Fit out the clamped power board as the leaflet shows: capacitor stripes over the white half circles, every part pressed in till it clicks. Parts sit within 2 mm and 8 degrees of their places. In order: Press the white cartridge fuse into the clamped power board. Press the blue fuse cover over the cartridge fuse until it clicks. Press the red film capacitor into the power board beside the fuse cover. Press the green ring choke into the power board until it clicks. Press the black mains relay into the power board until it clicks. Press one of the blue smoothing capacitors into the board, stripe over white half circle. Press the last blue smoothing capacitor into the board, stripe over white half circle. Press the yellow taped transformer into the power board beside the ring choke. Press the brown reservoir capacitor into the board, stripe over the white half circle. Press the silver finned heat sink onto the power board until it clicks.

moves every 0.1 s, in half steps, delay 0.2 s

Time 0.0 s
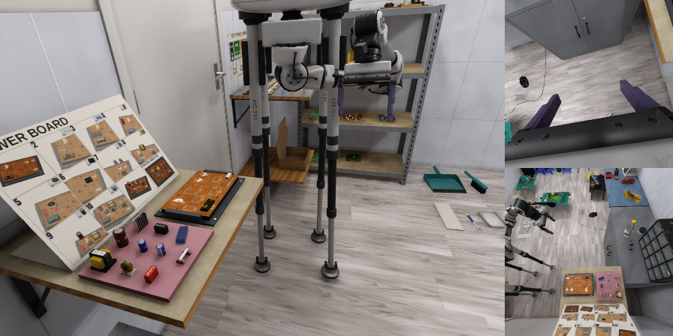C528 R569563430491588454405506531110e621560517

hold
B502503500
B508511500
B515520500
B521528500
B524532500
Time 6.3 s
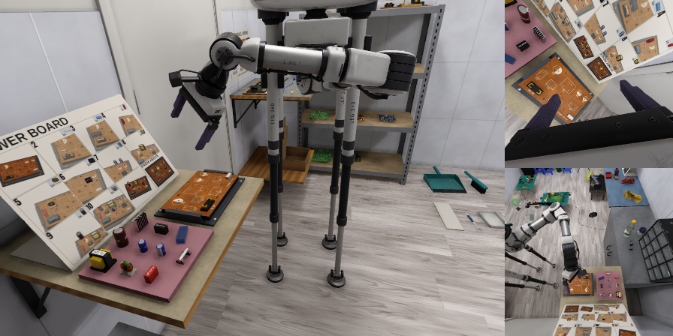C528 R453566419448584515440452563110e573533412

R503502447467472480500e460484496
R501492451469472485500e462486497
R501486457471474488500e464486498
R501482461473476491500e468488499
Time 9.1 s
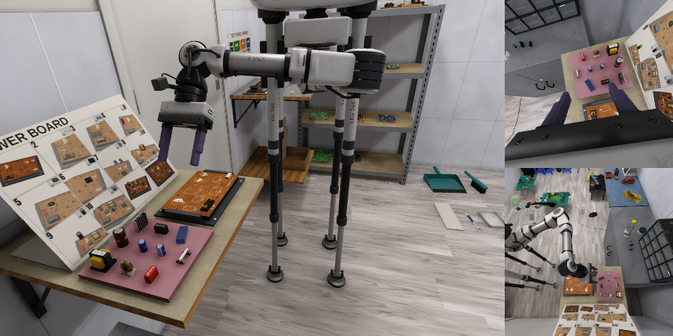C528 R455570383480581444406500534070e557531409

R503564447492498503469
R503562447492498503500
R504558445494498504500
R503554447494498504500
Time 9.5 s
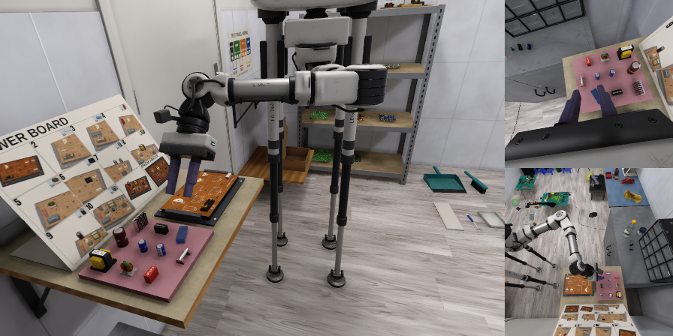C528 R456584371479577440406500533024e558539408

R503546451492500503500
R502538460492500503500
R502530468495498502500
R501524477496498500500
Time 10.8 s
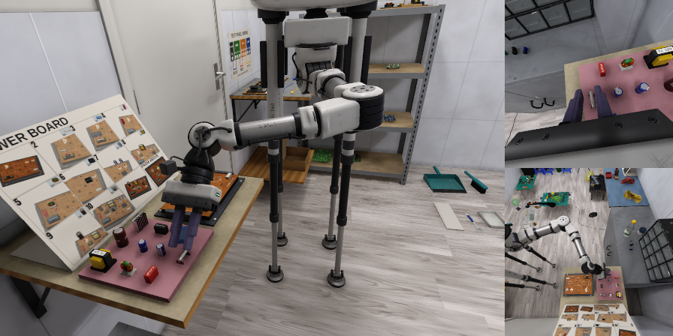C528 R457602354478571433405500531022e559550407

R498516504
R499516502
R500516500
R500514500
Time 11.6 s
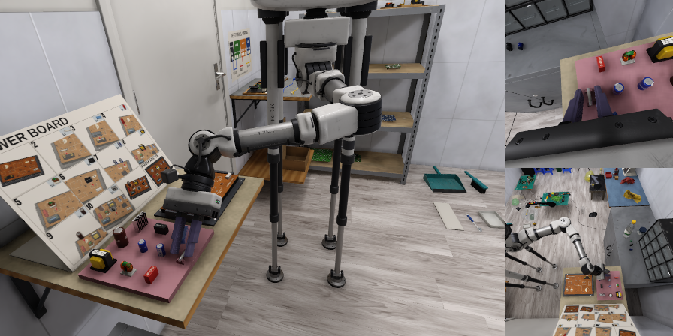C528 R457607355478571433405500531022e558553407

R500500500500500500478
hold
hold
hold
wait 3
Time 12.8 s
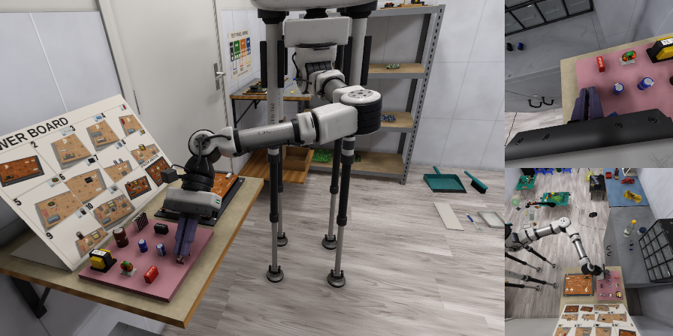C528 R457606355478571433405500531004e558552407

R507466540505500498500
R508472558505500498500
R513482577505500498500
R517490589506500496500e514486502
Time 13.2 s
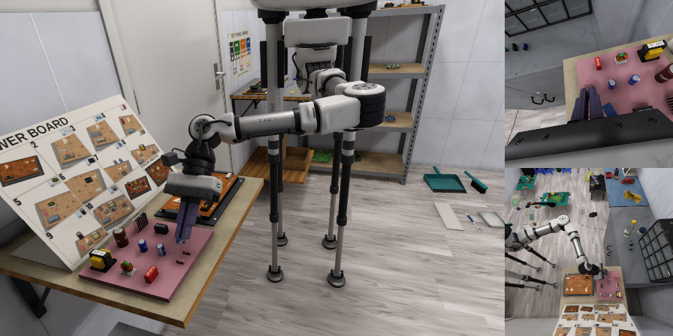C528 R458599361479573435405500531004e559549407

R516496596508500497500e508484501
R514500595508500497500
R514506586
R512510575505500498500
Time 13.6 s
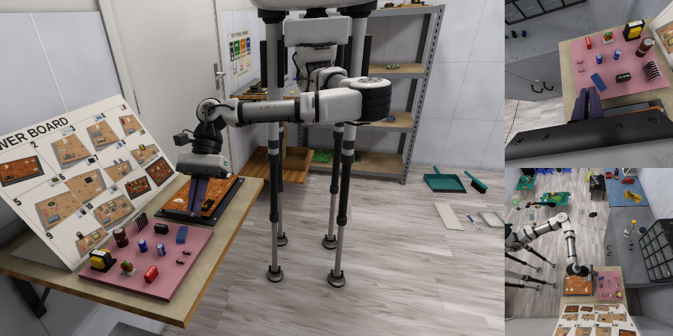C528 R461597381480576438405500532004e562546408

R510514559507500499500
R506516542505500498500
R504514526
R501508513
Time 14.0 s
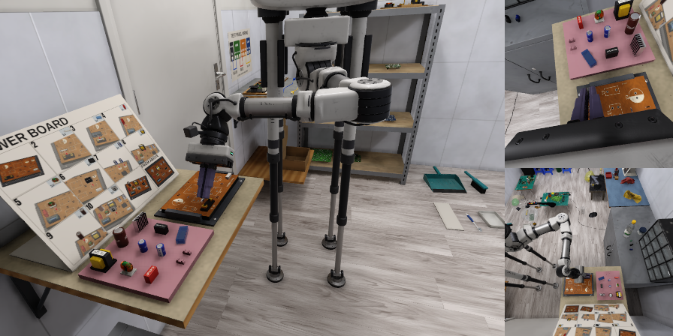C528 R463599395481579441405500532004e562546408

R500504504
hold
hold
hold
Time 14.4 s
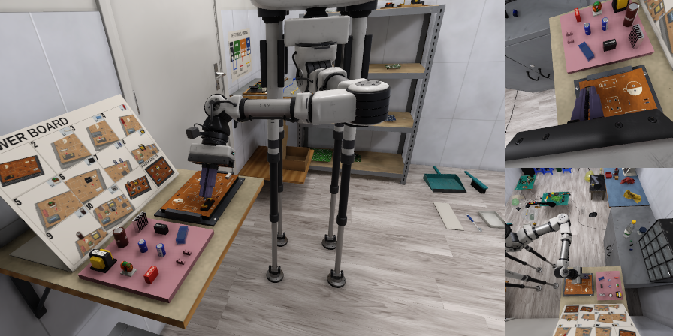C528 R464600398481579442405501532004e561547408

hold
R500506500502498501500
R500512500
R500514500
R500512500
R500508500
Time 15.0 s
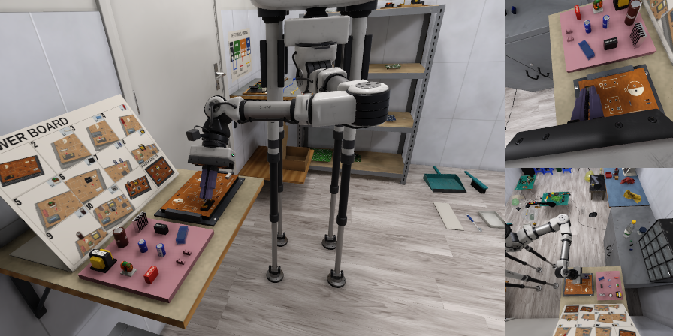C528 R464602398481579442405500531004e561548408

R499504497
hold
R499500497498500499500
R499502497490500502500
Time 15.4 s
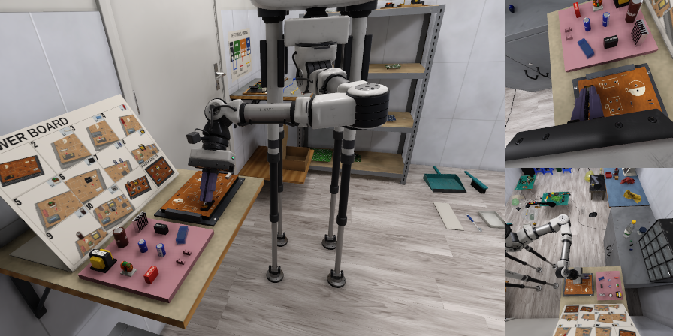C528 R463603397481579442405500531004e561549408

R501504498482500506500
R501506498485500505500
R500508500490500502500
R500512500495500502500
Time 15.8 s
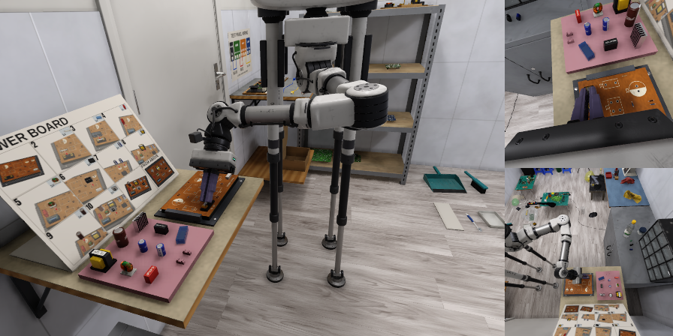C528 R463604397479574436405500531004e561549408

R501514498
hold
R501510498
R501508498
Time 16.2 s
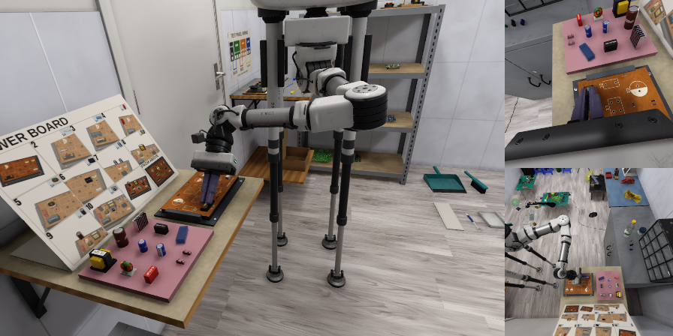C528 R463604398478571433405500531004e561550407

R501504498
R501500498
R501498498
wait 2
R500496500500500500510
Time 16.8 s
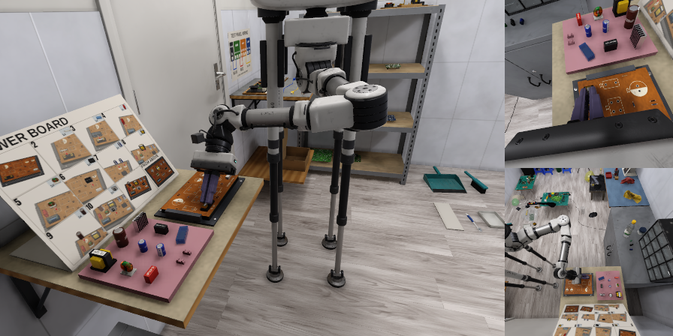C528 R463604397478571433405500531004e561550408

R500496500500500500509
hold
hold
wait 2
R500498500
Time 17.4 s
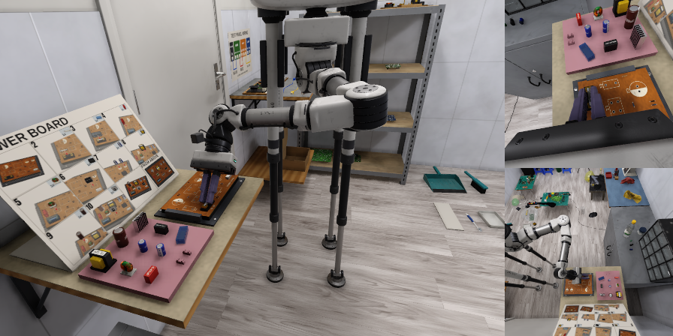C528 R463604397478572434405500531014e561550408

R500490500
R498484495500498500500
R496486490500492500500
R490490476500486500500
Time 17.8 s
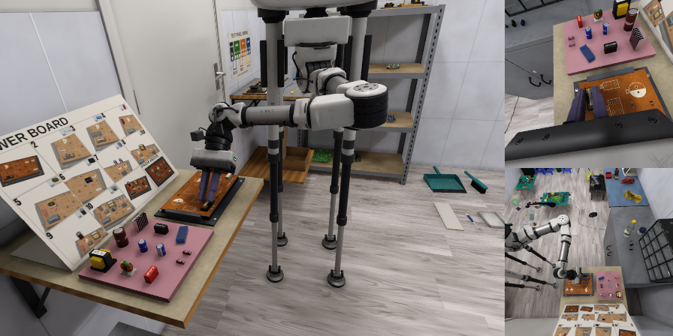C528 R463602397478571433405500531013e561549408

R483492463500482500500
R477496447500480500500
R471498434500478500500
R471500429500478500521
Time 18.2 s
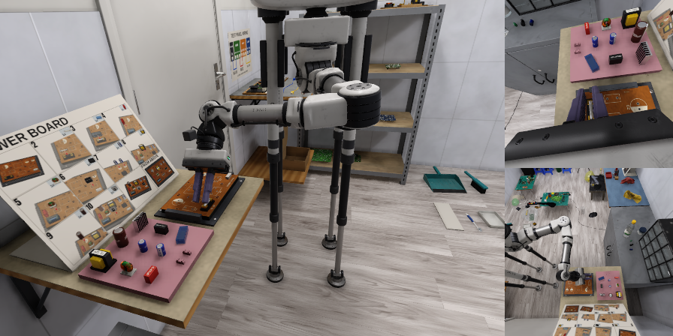C528 R461600391486571431402500520013e557549407

R473502436498478499500
R479504448498480499500
R484508461500484500500
R489508474499490502500
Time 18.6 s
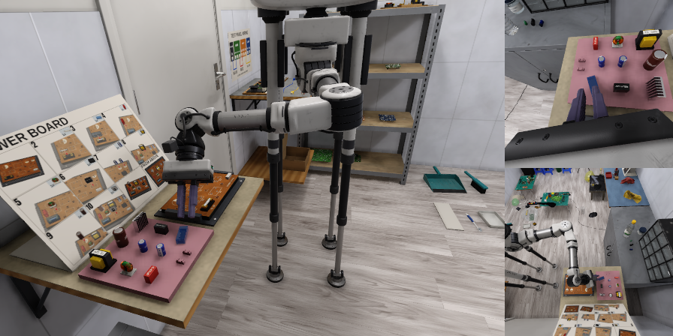C528 R455601376498571430400501504013e547550407

R495508487499494502500
R498506495
hold
hold
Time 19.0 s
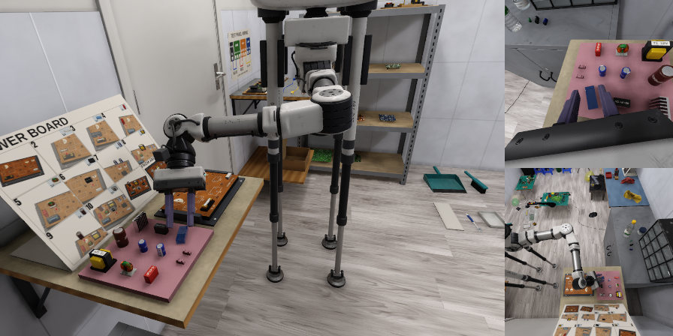C528 R453602371503571430400501497034e541551407

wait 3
R498506499498500499500
R498512499
R500518500
R501518498
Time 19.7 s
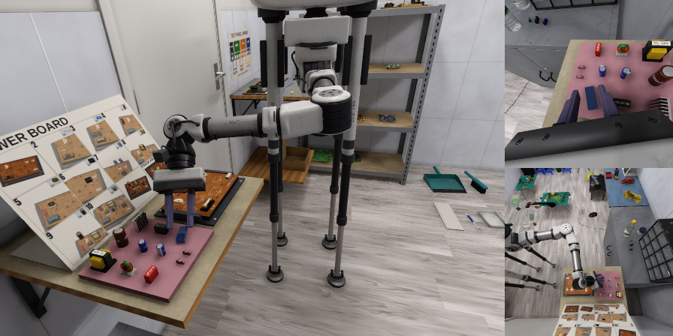C528 R453603371503571429400501497034e541551407

R501516498
R500512500
R500508500
R500506500
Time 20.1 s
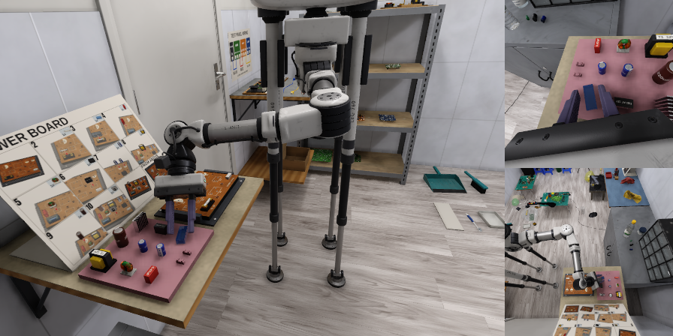C528 R453606371503571429400501497034e541553407

hold
hold
R500500500501500498475
hold
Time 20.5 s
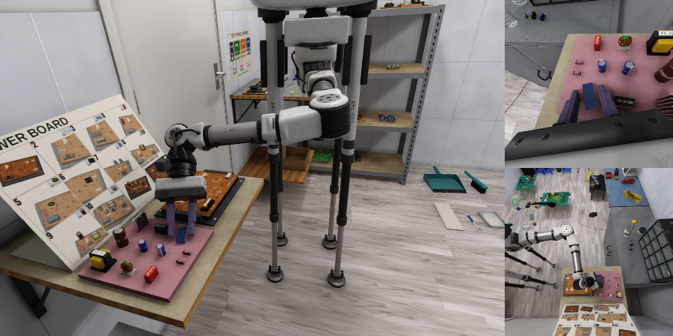C528 R453608371503571429400501497034e541554407

hold
hold
hold
hold
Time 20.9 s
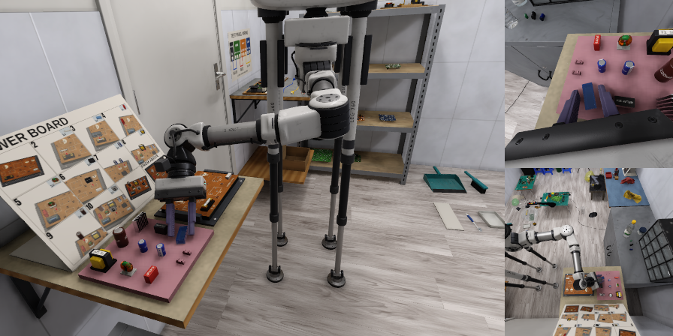C528 R453608371503571429400502497030e540554407

hold
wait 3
R500492500
R501484503
R505472513500506500500
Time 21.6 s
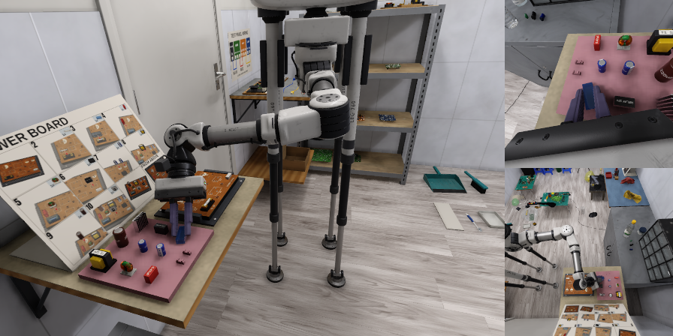C528 R453608371503571429400502497018e540554407

R511466526502514501500
R520466545506520500500e547474496
R527472564507526499500e555476497
R533482577507528499500
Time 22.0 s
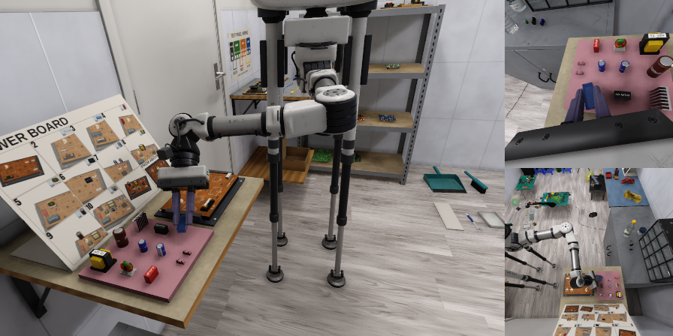C528 R455602375498572430400501504018e544551407

R533494581509528499500
R527506565507524499500
R519510547505518498500
R512512529504512500500
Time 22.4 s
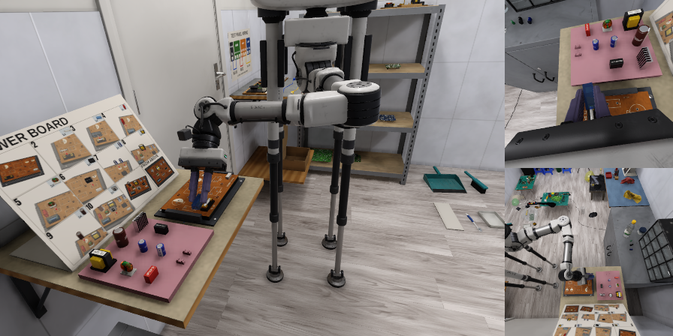C528 R461598391485575436403501524018e556548407

R506510518503506499500
hold
hold
R500502500
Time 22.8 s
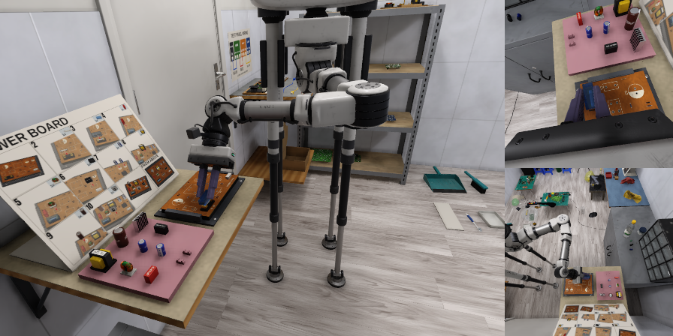C528 R463600397481577439405501531018e561548408

hold
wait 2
R500504500
R500508500
R500510500502502501500
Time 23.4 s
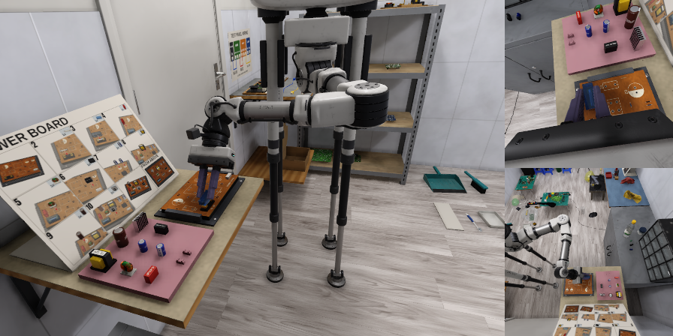C528 R463601397481577439405501531018e561549408

R500508500
R500506500
R498504504
R498504504497500501500
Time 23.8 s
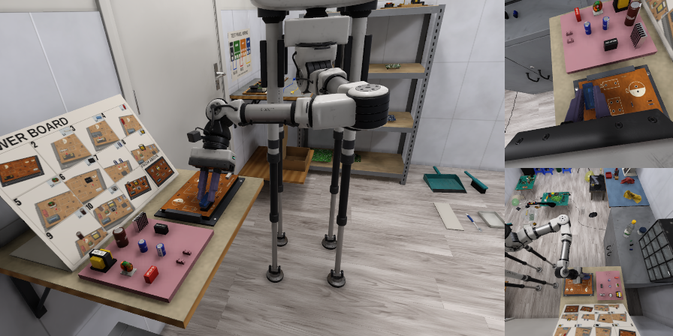C528 R464603397480577440405500532018e562550408

R500504504496500500500
R501506503492500503500
R501508503490500504500
R500504500490500502500
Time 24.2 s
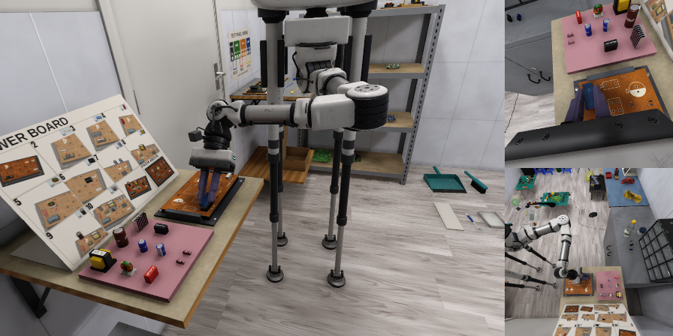C528 R464603397480575437405501531018e561550408

R500500500
R500500500500500500500
hold
hold
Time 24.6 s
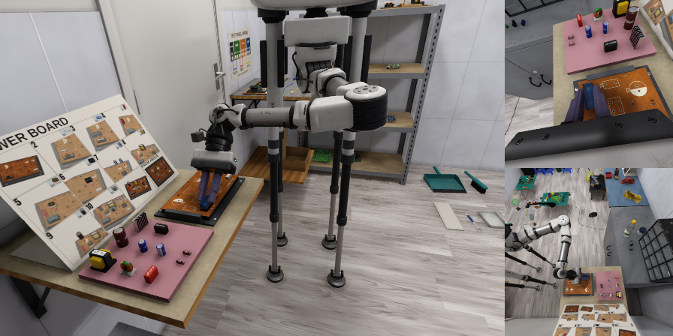C528 R464604398479571433405501531018e561550408

R500502500
R500504500
R500506500
R500506500
R500508500
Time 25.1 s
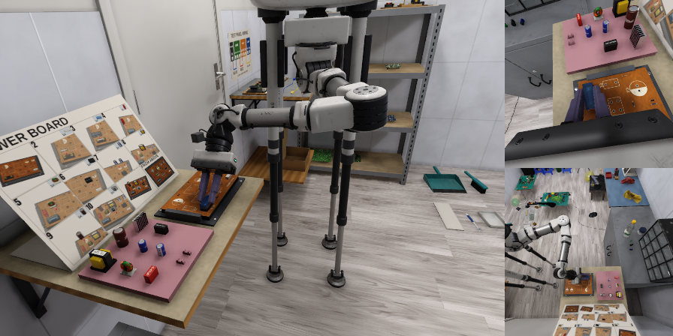C528 R464604398478571433405500531018e561551408

R500512500
R500514500
R500516500
R500518500
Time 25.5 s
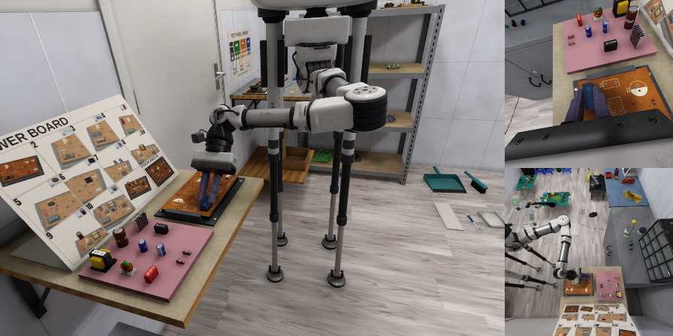C528 R464604398478571433405501531018e561551408

hold
R500512500
R500506500
R500502500
R500498500e503488499
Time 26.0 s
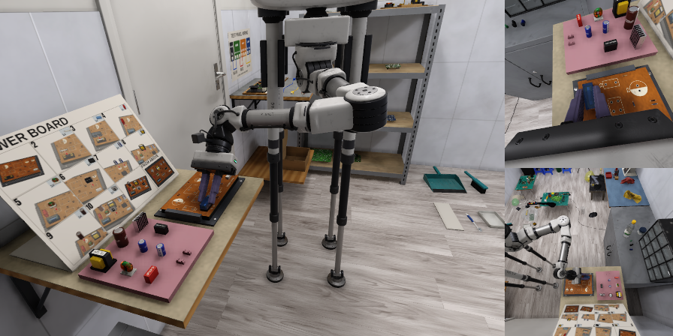C528 R464604398478570432405500531018e561551408

R500496500e500490500
hold
hold
hold
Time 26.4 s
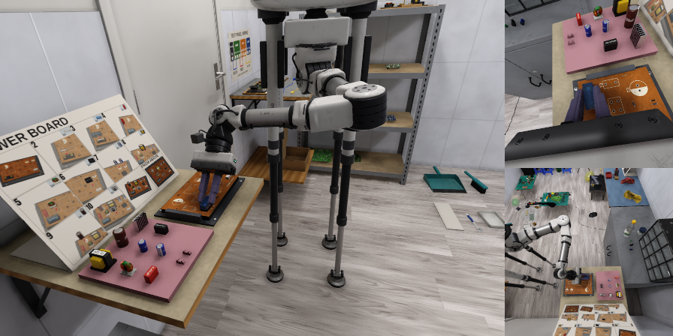C528 R464604398479571433405501531018e560550407

R500500500500500500500
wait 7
R500500500500500500510
R500500500500500500508
hold
hold
hold
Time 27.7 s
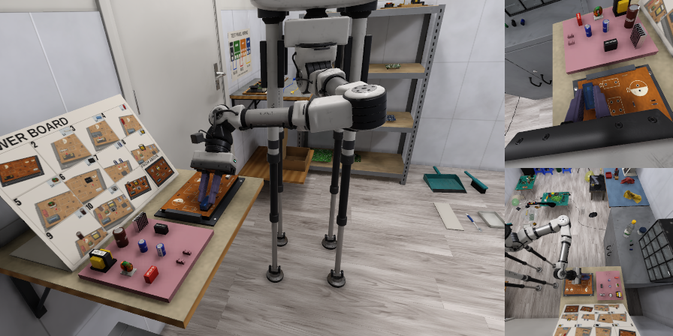C528 R464604398479571433405501531018e560550407

hold
hold
R500494500
R500486500
R498476495501500503500
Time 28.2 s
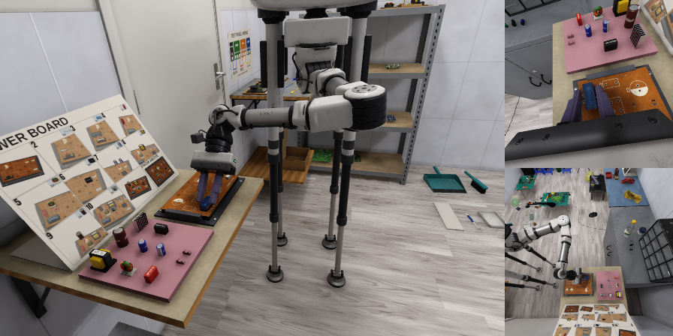C528 R464604398479571433405501531026e560550407

R494470484499500502500
R488470467
R481476448497500501500
R474484428497500501500
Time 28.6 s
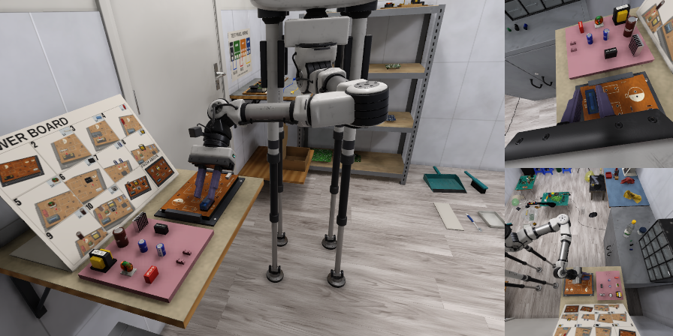C528 R463599395478571433405500531026e561548408

R467492412497500501503
R462496404497500501500
R461498401497500503500e475496498
R464500400495502502500e468502498
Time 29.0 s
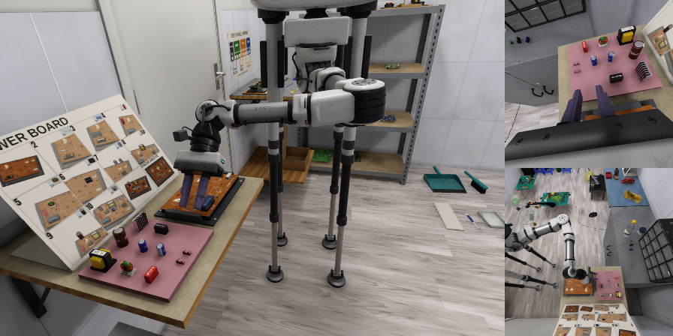C528 R457596379478570432405501531026e559546407

R464502400e464510498
R465506407497500501500e461508499
R470512418497500503500
R476514433
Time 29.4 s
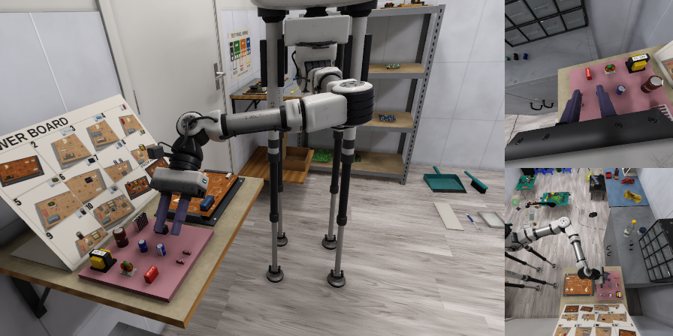C528 R449596357478568430405501531029e552547407

R483518454497500501500
R486518470
R492514484497500501500
R497506492
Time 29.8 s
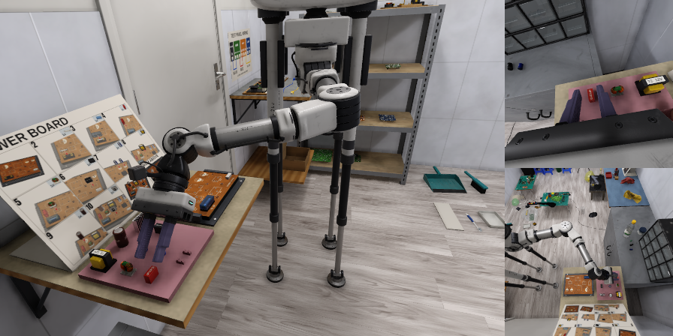C528 R444600344478567429405501531029e545550407

R499502497
hold
hold
R500502500
hold
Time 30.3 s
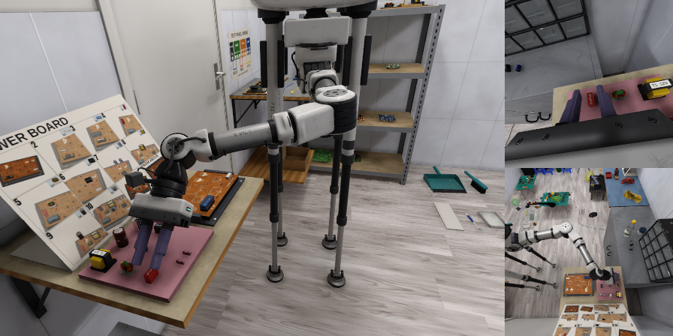C528 R443601343477566428405500531029e544551407

hold
hold
R502506501
R502512501
R503518499
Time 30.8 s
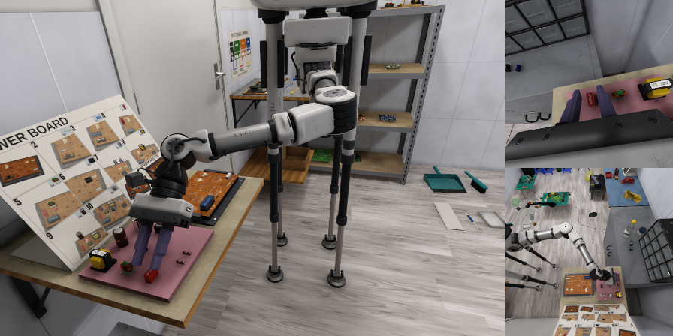C528 R444601343477566428405500531029e544551407

R501520498
R500518500
R499514502501502498500
R500510500
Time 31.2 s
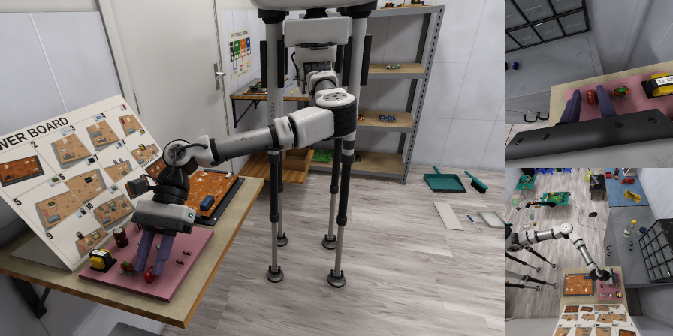C528 R444605342477566428405500531029e544553407

R500506500500500500500
R500504500
hold
hold
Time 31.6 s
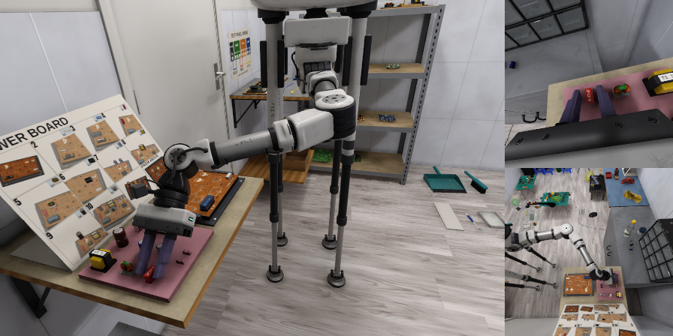C528 R444607343477566429405501531029e544554407

R500500500500500500471
hold
hold
hold
hold
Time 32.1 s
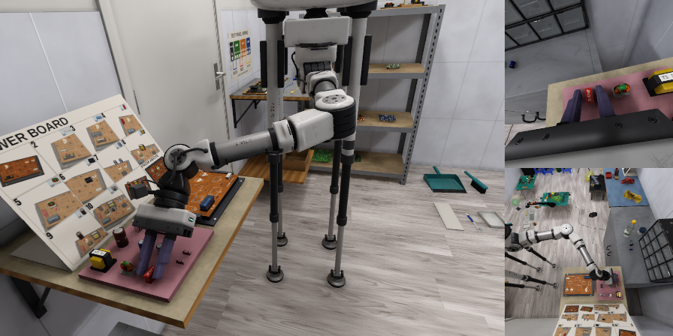C528 R444607343477566429405501531019e544554407

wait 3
R500492500
R500482500
R500470504500508500500
R501462513500516500500
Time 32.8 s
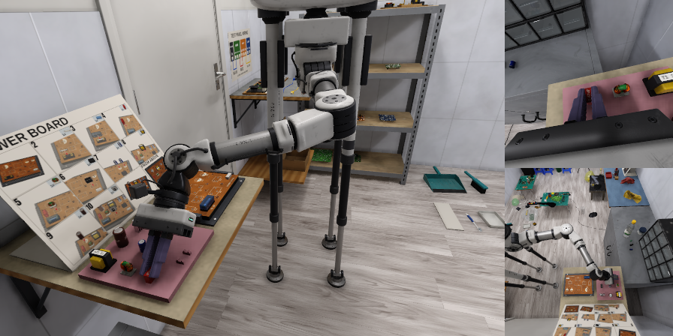C528 R444607343477566429405501531011e544554407

R502460520500526500500
R503464529500534500500e555474499
R503472538500538500500
R504482547500538500500
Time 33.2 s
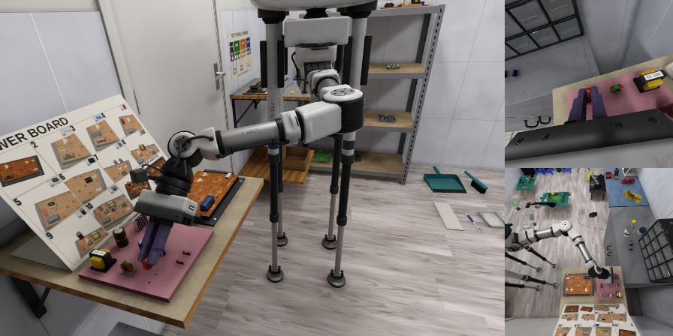C528 R444600345469566432409501542011e549550407

R505492550500538500500
R505498550500538500500
R505500550500538500500
R507500551502538501500e540484508
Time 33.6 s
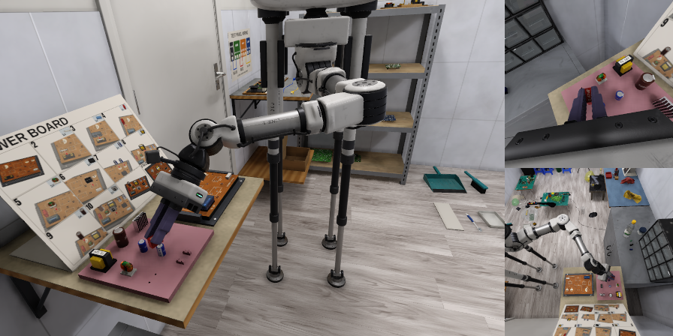C528 R445595355452566443424501565011e561547408

R507500551502538501500e537478509
R507502551500538500500
R505502550500538500500
R505500550500538500500
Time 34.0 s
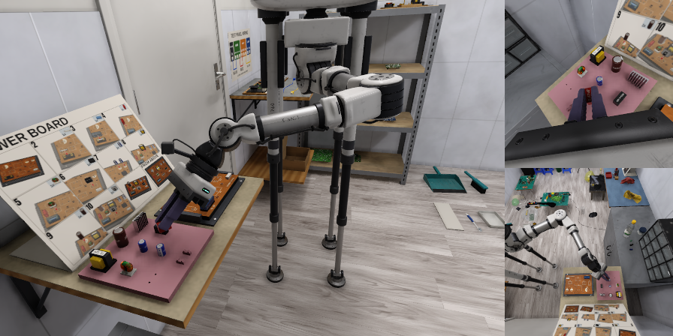C528 R446595366437566459445501584011e570544409

R506500552500538500500
R506502552500538500500
R507502551503538499500
R507500551501538498500
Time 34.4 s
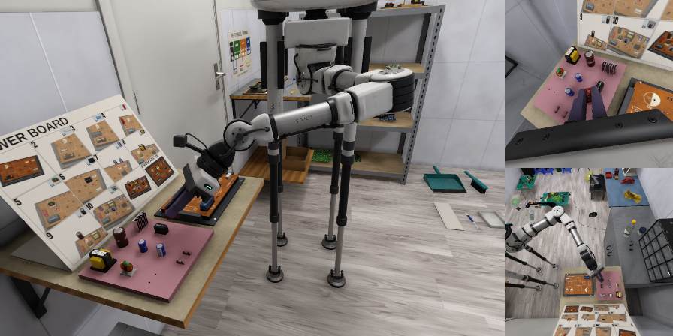C528 R447595377428566477471501596011e576542411

R507502551500538500500
R507508551500538500500
R507514546500538500500
R507518540501538498500
